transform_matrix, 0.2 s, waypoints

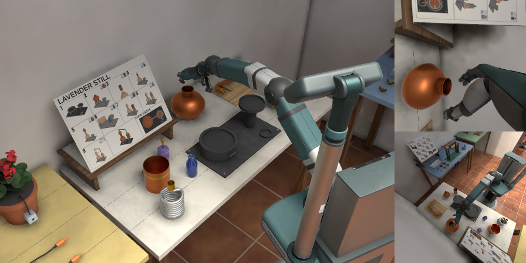R 819 145 191, 46 -38 -81, 64 77 1, 77, tips 15 1 125, 21 93 125, 4 93 125. Base. Camera -605 764 1264, 69 -31 -66, -41 -91 0
matrix: -0.613 0.644 0.459 0.819 0.523 0.765 -0.375 0.145 -0.593 0.010 -0.805 0.191; gripper: 0.077; thumb: 0.015 0.001 0.125; index: 0.021 0.093 0.125; middle: 0.004 0.093 0.125
base: 0.000 0.000 0.000

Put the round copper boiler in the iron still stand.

matrix: -0.628 0.596 0.501 0.835 0.467 0.803 -0.370 0.171 -0.623 0.001 -0.782 0.174
